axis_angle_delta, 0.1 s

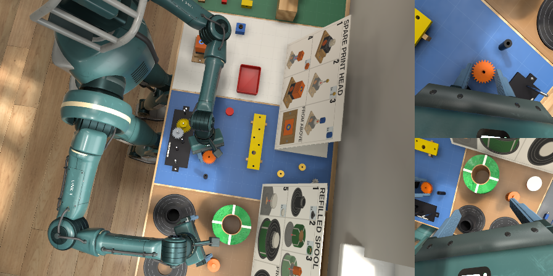R 378 -489 172, 29 17 -94, 50 -86 0, 110. L 358 -214 26, 17 -35 -92, -90 -44 1, 50. Base. Camera 382 -445 1368, -3 22 -98, 99 16 1

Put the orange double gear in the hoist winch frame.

right position: 0.0 0.0 0.0
left position: 0.0 0.0 1.7; gripper: 4.0
base: 0.0 0.0 0.0
